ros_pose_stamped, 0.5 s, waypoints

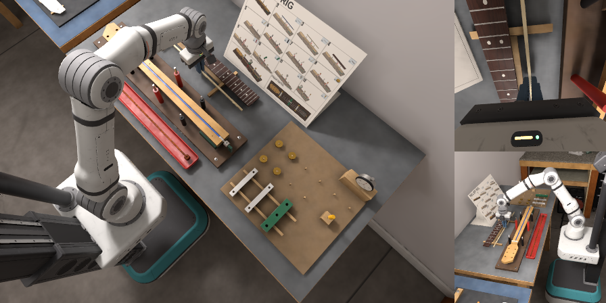R 589 149 22, 0 0 -100, -100 2 0, 5. Camera 251 -363 891, 20 23 -95, 72 -70 -2
pose: {position: {x: 0.5886, y: 0.1488, z: 0.0222}, orientation: {x: -0.699, y: 0.715, z: 0.000, w: 0.000}}
gripper: {position: 0.0047}

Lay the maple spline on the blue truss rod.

pose: {position: {x: 0.4913, y: 0.1168, z: 0.1457}, orientation: {x: -0.704, y: 0.710, z: -0.009, w: -0.010}}
gripper: {position: 0.0001}
